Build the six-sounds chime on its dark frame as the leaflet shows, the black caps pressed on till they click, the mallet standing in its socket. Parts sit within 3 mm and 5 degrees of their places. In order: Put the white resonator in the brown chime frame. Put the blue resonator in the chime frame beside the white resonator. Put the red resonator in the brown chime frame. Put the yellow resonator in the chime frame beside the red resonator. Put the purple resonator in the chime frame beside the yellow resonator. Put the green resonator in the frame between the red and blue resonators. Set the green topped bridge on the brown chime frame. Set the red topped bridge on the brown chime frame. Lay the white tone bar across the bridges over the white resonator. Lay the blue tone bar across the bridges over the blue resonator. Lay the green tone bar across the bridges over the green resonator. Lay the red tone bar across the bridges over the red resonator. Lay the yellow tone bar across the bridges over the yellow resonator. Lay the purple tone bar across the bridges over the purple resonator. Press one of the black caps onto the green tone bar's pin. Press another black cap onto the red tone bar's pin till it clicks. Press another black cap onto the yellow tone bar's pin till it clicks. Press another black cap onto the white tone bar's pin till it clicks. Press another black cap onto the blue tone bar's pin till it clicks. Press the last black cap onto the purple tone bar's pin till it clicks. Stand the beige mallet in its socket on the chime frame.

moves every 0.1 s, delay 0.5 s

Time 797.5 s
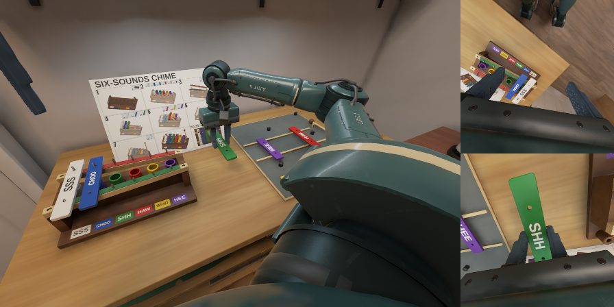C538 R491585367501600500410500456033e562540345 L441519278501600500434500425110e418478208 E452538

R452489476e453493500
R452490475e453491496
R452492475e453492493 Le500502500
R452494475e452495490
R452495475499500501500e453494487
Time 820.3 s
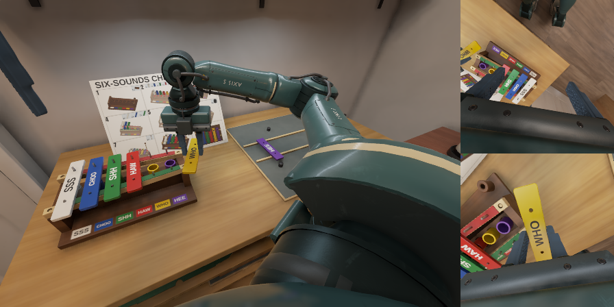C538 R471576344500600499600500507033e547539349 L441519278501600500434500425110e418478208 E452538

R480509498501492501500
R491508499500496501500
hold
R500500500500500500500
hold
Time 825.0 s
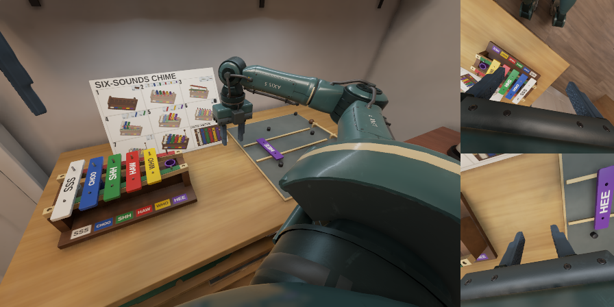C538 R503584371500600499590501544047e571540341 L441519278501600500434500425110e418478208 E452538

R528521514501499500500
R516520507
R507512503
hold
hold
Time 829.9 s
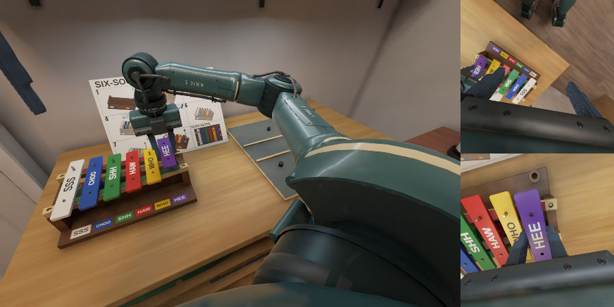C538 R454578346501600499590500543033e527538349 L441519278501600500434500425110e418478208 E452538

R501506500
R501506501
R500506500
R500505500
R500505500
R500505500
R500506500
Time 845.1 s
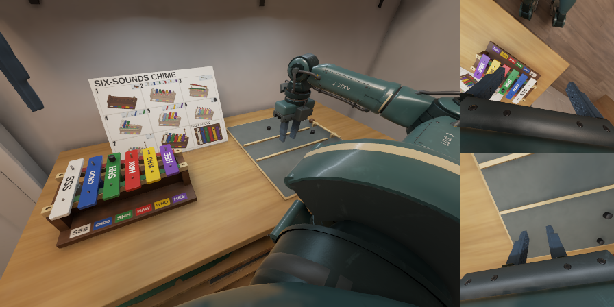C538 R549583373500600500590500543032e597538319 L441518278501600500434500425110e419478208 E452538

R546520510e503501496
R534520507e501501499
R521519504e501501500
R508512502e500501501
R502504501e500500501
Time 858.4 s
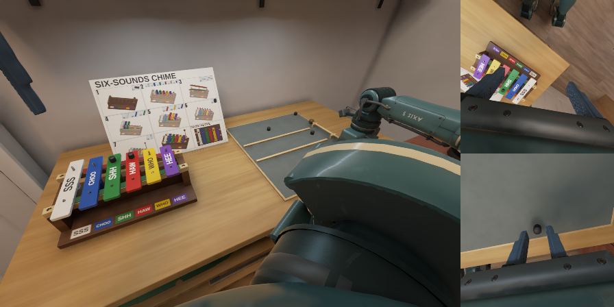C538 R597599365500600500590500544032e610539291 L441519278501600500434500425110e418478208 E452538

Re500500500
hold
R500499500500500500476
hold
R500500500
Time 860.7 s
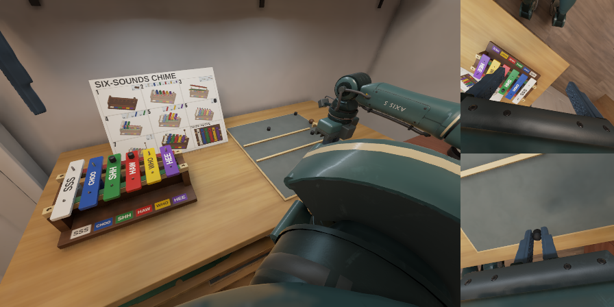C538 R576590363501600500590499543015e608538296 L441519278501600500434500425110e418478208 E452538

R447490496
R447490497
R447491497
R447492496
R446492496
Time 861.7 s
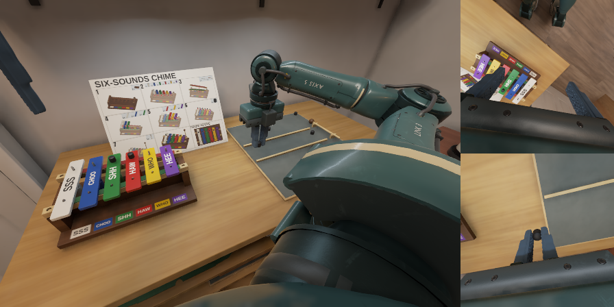C538 R520578358501600499590500543015e585538331 L441519278501600500434500425110e418478208 E452538

R446495496e448496514
R446496496e448497510
R447497496e448496506
R447499496e448495502
R446500497
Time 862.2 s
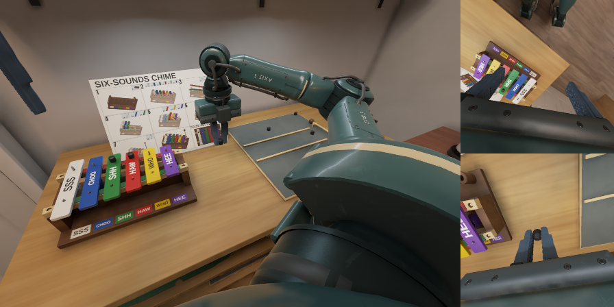C538 R492574355501600499590500543015e560538345 L441519278501600500434500425110e418477208 E452538

R448501497
R453504497500499500500
R466510497
R479513499
R491509500
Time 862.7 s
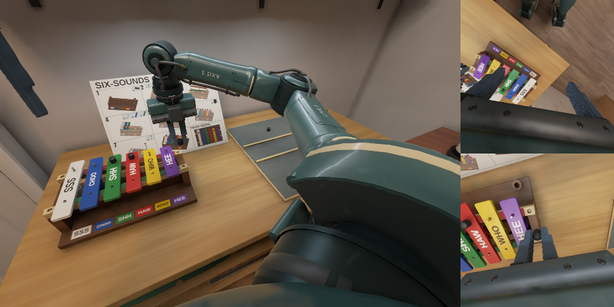C538 R460572352501600498590500543015e532536349 L441519278501600500434500424110e418478208 E452538

R498504500500500501500
hold
hold
hold
R501502500
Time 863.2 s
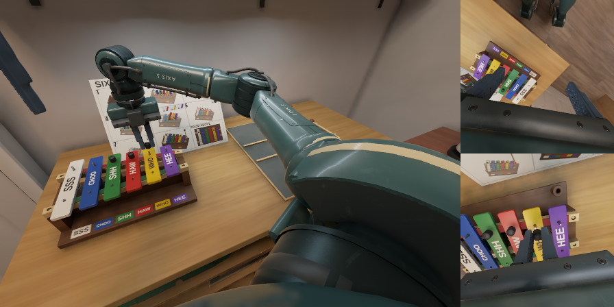C538 R440575350502600498590499544015e512536346 L441519278501600500434500425110e418478208 E452538

R501504501500501500500
R501506501
R500506500
R500506500
R500505500
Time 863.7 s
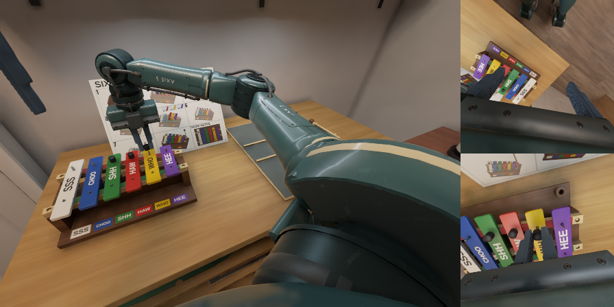C538 R439577350500600498590500544015e512536346 L441519278501600500434500425110e418478208 E452538

R500503500
hold
hold
hold
R500502500
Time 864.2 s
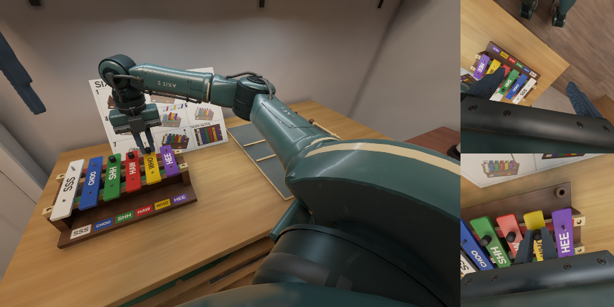C538 R439579351500600498590500543015e512537346 L441519278501600500434500425110e418478208 E452538

R500504500
R500506500
R500507500
R500509500
R500510500
R500510500
R500501501
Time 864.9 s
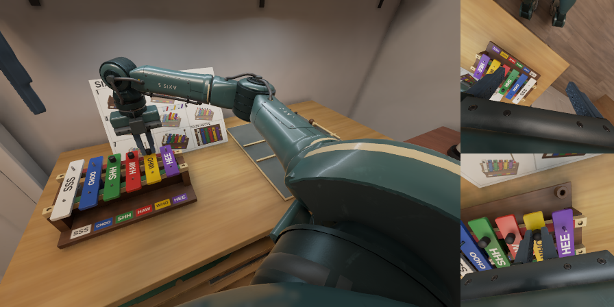C538 R439581351500600498590500543015e512538346 L441519278501600500434500425110e418478208 E452538

hold
R500501500500500500500
R500501500
hold
hold
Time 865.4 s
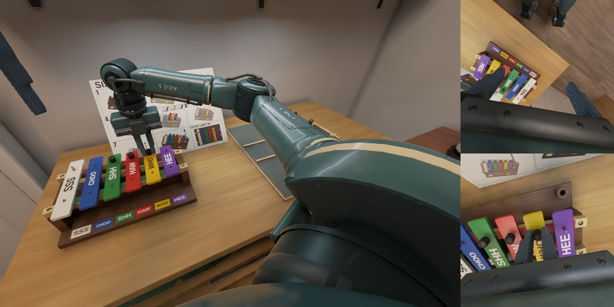C538 R439581351500600499590501543015e512538347 L441519278501600500434500425110e418478208 E452538

R500501500500500500510
R500501500500500500509
hold
hold
hold
hold
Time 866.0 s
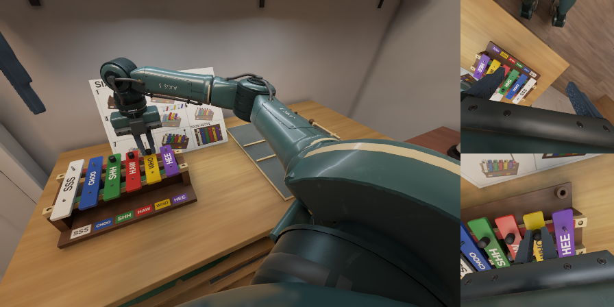C538 R439581351500600498590501543015e513538346 L441519278501600500434500425110e418478208 E452538

R500490500
R500480500
R500475500
R500478500
R500487500
R500495500
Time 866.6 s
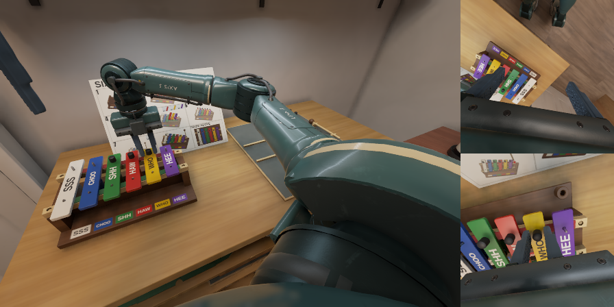C538 R439581351500600498590501543024e513538346 L441519278501600500434500425110e418478208 E452538

hold
hold
B499499503
B497496513
B494492528
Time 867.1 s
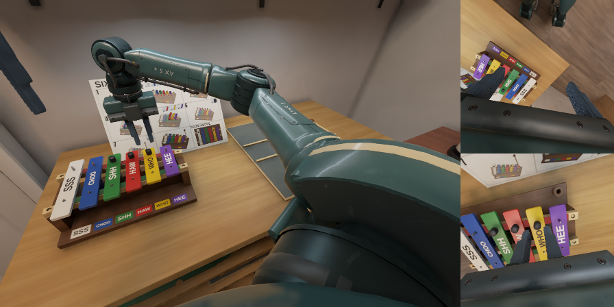C538 R439571351500600498590501543024e512534346 L441519278501600500434500425110e418478208 E452538

B490487543
B488484555
B486481565
B485479571
B484478574
B484478574
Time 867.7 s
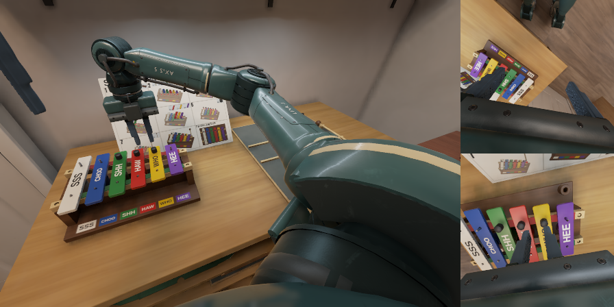C538 R439571351500600498590501543024e513534345 L441519278501600500434500425110e417478209 E452538

B484479571
B486481564
R500500500 B488484554
B491487542
B494492528
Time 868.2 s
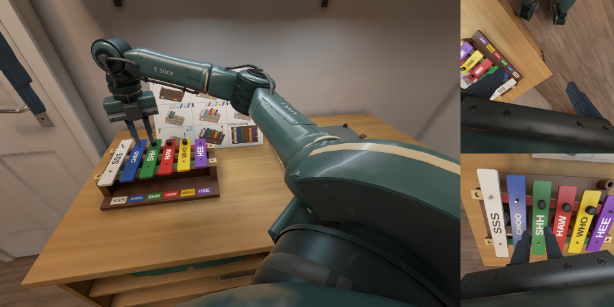C538 R439571351500600498590501543024e514534345 L441519278501600500434500425110e416478210 E452538

B497496513
hold
hold
hold
hold
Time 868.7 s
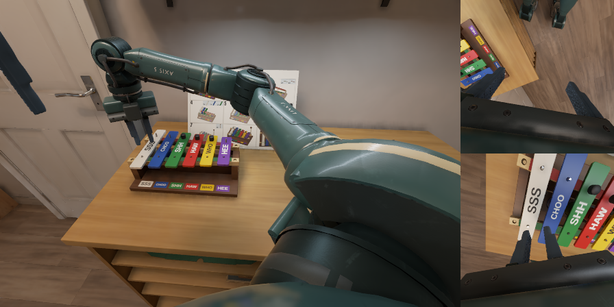C538 R439571351500600498590500543024e511534346 L441519278501600500434500425110e418478208 E452538

R511501502500500500508
R524502504
R536503507
R544503508
R550503509
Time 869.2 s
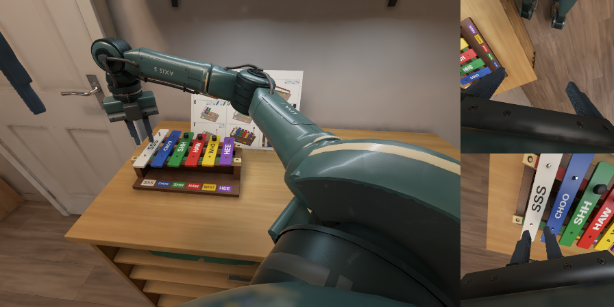C538 R439571351500600498590501543024e512534346 L441519278501600500434500425110e418478208 E452538

R553504509
R554505509
R553504509
R553504509
R553504509
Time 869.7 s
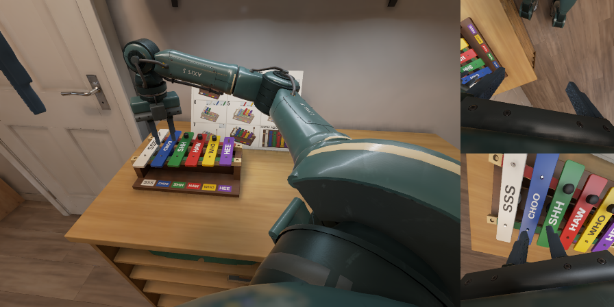C538 R455572354500600499590501543032e525536349 L441519278501600500434500425110e418478208 E452538

R553505510
R553504510
R553504509
R553505509
R553505509
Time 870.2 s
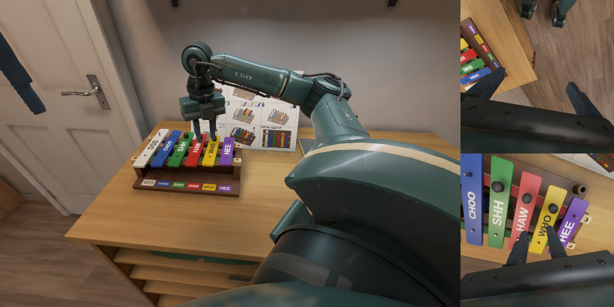C538 R484575359500600499590501543032e553538347 L441519278501600500434500425110e418478208 E452538

R553505509
R553505509
R553506510
R554506510e526501473
R554506509
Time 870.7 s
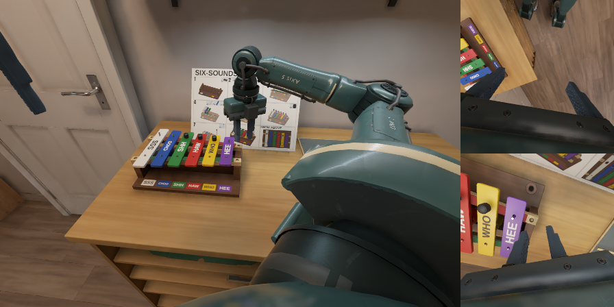C538 R512577365500600499590501543032e577538337 L441519278501600500434500425110e418478208 E452538

R553506509
R553507509
R553507509
R553507509e511502482
R553507509
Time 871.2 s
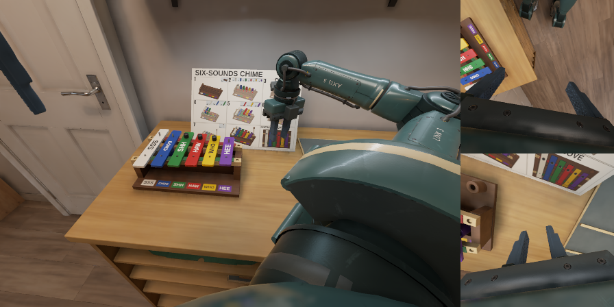C538 R537580370500600499590500543032e594537322 L441519278501600500434500425110e418478208 E452538

R553508509
R553509509
R552510509
R552511509e501503499
R551513509e499503502
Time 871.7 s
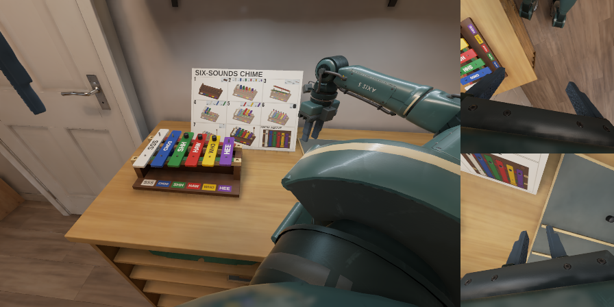C538 R568584376500600499590501543032e602537311 L441519278501600500434500425110e418478208 E452538

R548515509e497502507
R544518508e496503508
R531519505e497505508
R516518503
R506512502
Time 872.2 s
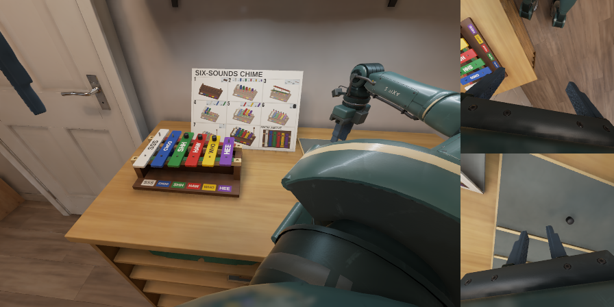C538 R596589381499600499590501543032e604537307 L441519278501600500434500425110e418478208 E452538

hold
hold
hold
R498504501
R497508501500499499500
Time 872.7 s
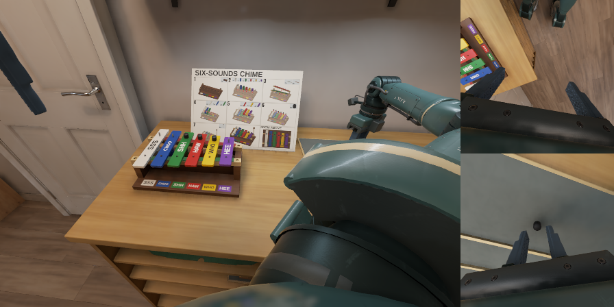C538 R613597384500600500590501543032e602539310 L441519278501600500434500425110e418478208 E452538

R498511501
R499512500
R500512500
R500509500
R500505500
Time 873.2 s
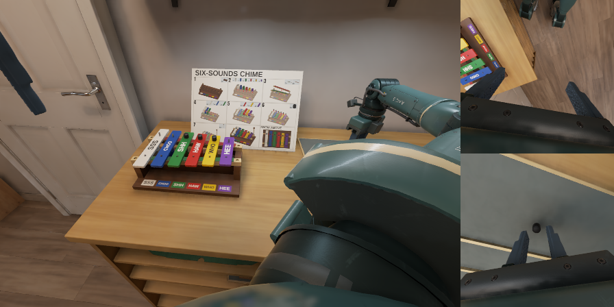C538 R613600385500600500590500543032e602539310 L441519278501600500434500425110e418478208 E452538

hold
R500500500
R500499500500500500476
hold
R500500500
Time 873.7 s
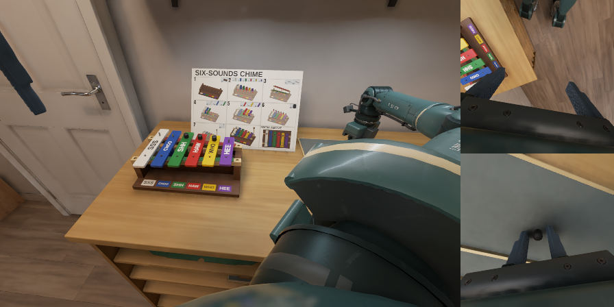C538 R612605385501600500590499544032e602540311 L441519278501600500434500425110e418478208 E452538

hold
hold
hold
hold
hold
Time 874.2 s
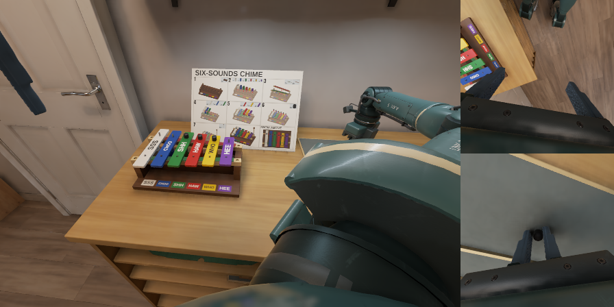C538 R612605385501600500590499544016e602540311 L441519278501600500434500425110e418478208 E452538

R498491500
R493482499500501500500
R480475498500502500500
R466473497500503500500e504499493
R456475496500504500500e502498495
R451479495500504501500e501498498
R448482495499504501500e498498504
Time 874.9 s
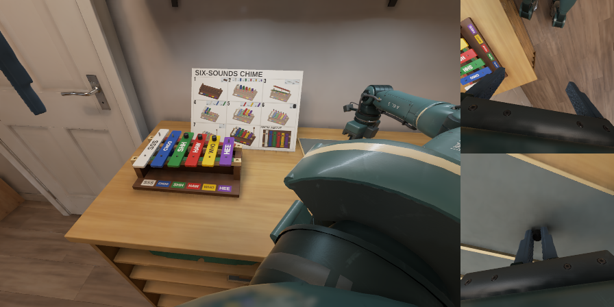C538 R612603385501600500590499544015e602540311 L441519278501600500434500425110e418478208 E452538

R447483496500505501500e496500508
R446485497500505500500
R446486496500505500500
R446487496499504501500
R446488497499504501500
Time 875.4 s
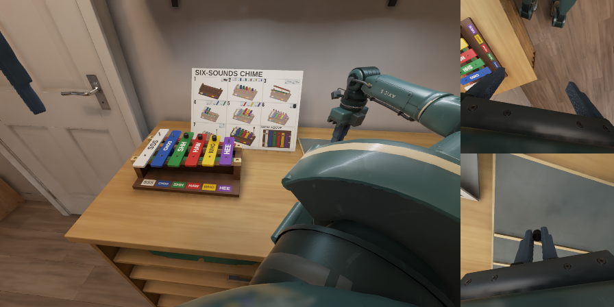C538 R591590382501600500593499538015e604538308 L441519278501600500434500425110e418478208 E452538

R446489497500505500500
R446490497500505500500
R445490497500505500500
R445491498500505501500
R445491499500505501500
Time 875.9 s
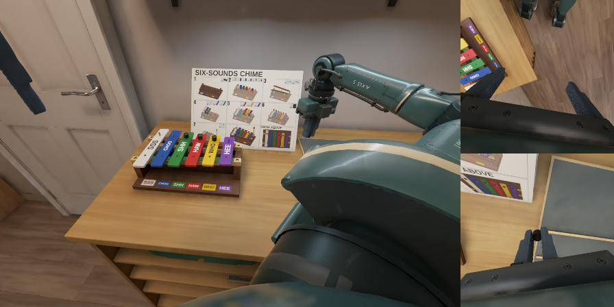C538 R563582379500600500595500530015e600537314 L441519278501600500434500425110e418478208 E452538

R446492499499505500500
R445492499500504500500
R445493499500504500500
R445493499500505501500e461498524 Le500500501
R445493499500505500500e458495521
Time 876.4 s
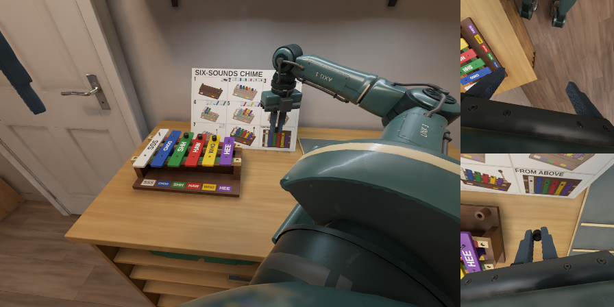C538 R537577378501600500598500522015e589538327 L441519278501600500434500425110e418478208 E452538

R445493500501505500500
R445495500500505500500
R445496501500505501500
R445496501500504501500
R445496501501504501500
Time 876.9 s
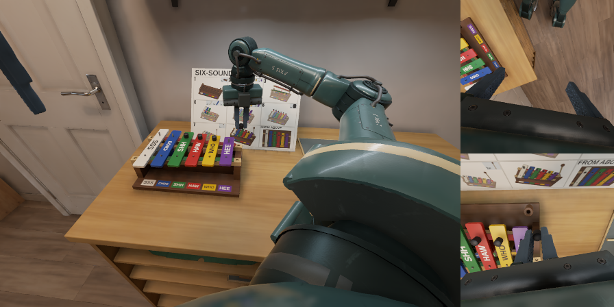C538 R505573376500600498599500512015e570538341 L441519278501600500434500425110e418478208 E452538

R445497501501505500500
R445499502501505500500
R445500502500505500500
R447502502500504501500
R451505502501504501500
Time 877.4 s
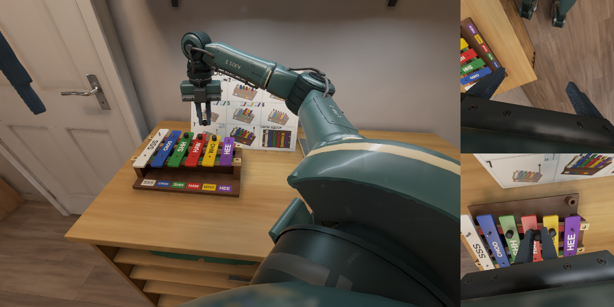C538 R475570376500600498600500504015e544536349 L441519278501600500434500425110e418478208 E452538

R465511503
R479514502501502500500
R491510502
hold
hold
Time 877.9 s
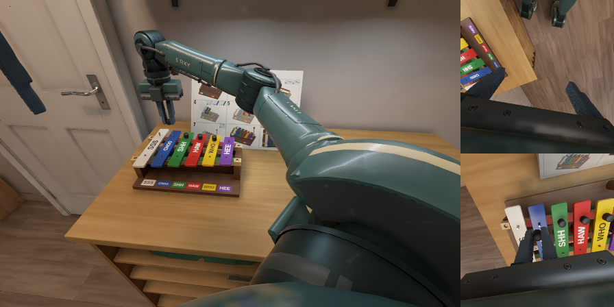C538 R446570376500600497600500495015e515534347 L441519278501600500434500425110e418478208 E452538

hold
hold
R500501500
R500503500
R500504500
R500505500
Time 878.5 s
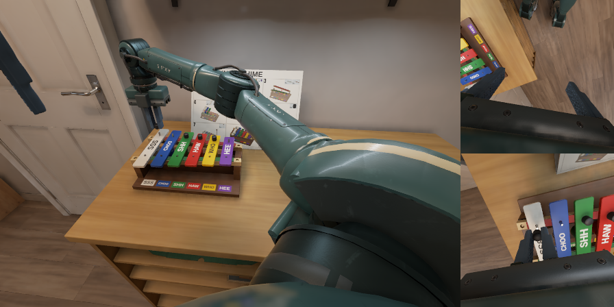C538 R438574377500600498600500492015e503534342 L441519278501600500434500425110e418478208 E452538

R500506500
R500506500499500501500
R500506500
R500506500
R500506500
R500505500
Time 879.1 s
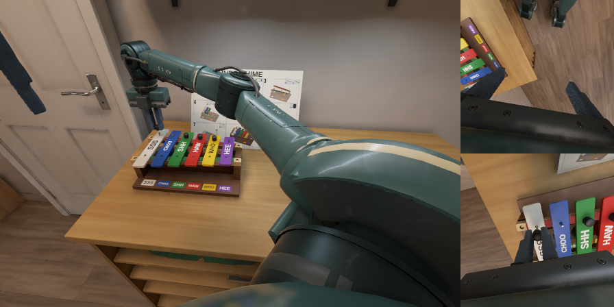C538 R438576377500600498600500492015e503535342 L441519278501600500434500425110e418478208 E452538

R500504500
hold
hold
R500500500
hold
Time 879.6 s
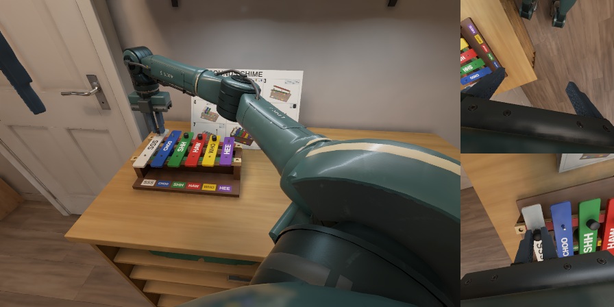C538 R438579377499600497600501492015e504536343 L441519278501600500434500425110e418478208 E452538

R500501500
R500503500
R500505500
R500506500
R500508500
R500510500500500499500
R500510500
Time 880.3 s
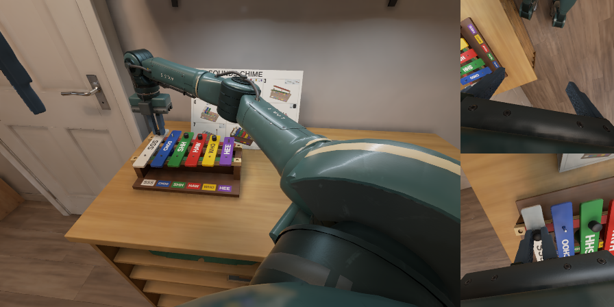C538 R438581377499600497600501492015e504537343 L441519278501600500434500425110e418478208 E452538

R500501501500500500500
R500501500
hold
hold
hold
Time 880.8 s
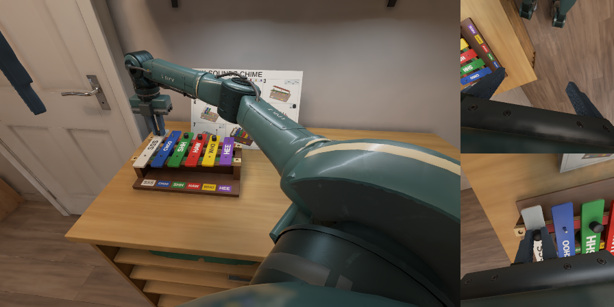C538 R438581377499600498600501492015e504537343 L441519278501600500434500425110e418478208 E452538

hold
R500501500499500499510
R500501500499500499509
R500500500500500500500
hold
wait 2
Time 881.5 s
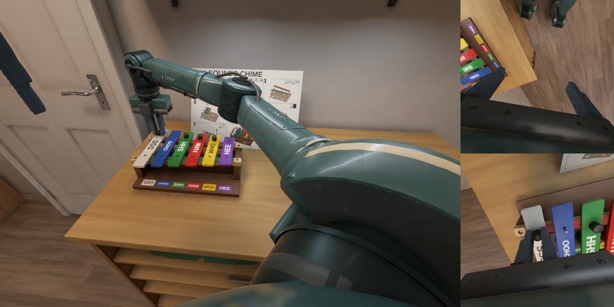C538 R438581377499600498600501492015e504537343 L441519278501600500434500425110e418478208 E452538

R500490500
R503480500500500500508
R516473498
R533474496
R546479495
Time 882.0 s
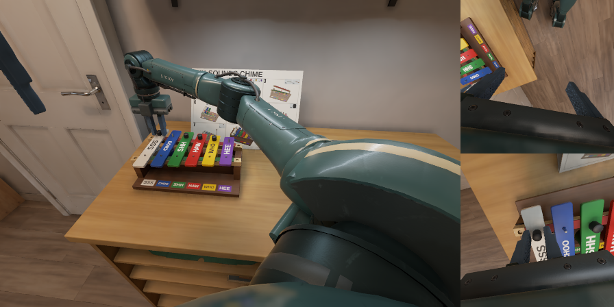C538 R438581377499600497600500492024e504537343 L441519278501600500434500425110e418478208 E452538

R553487493
R556493493e560500507
R557496493e560497502
R557498493
R557500493
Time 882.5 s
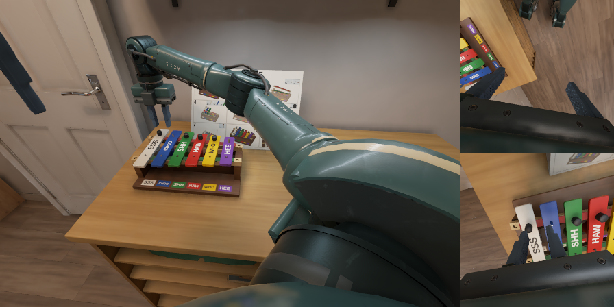C538 R445571376499600498600501492032e511534346 L441519278501600500434500425110e418478208 E452538

R557502493
R557502493
R557503493
R557504492
R557504493
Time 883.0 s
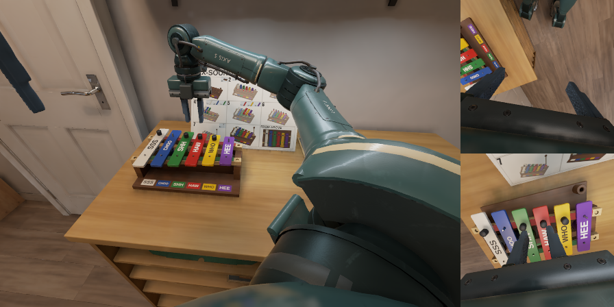C538 R474567373499600499600501492032e542533349 L441518278501600500434500425110e418478208 E452538

R557505493
R557505493
R556505493
R556506493
R556507493
